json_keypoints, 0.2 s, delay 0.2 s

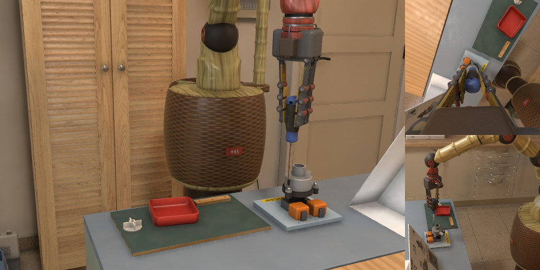R 698 -79 247, -2 2 -100, -85 -53 0, 30. Base. Camera 1520 -568 445, -91 32 -26, 32 95 2
{"arm": {"points": [699.9, -82.4, 367.3, 719.3, -66.0, 247.3, 676.6, -92.9, 247.3]}, "base": [0.0, 0.0, 0.000]}

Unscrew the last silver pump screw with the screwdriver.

{"arm": {"points": [694.4, -82.8, 365.9, 714.5, -86.0, 245.9, 675.7, -72.9, 246.0]}, "base": [0.2, -0.1, 0.000]}
